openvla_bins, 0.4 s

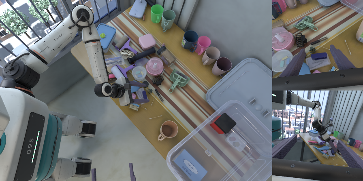R -88 293 663, -14 -92 37, 99 -15 0, 128. L 44 14 947, 71 7 70, 21 93 -30, 78. Camera 986, 0 -31 -95

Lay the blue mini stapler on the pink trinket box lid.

128 128 128 128 128 128 255 130 132 144 128 129 130 156
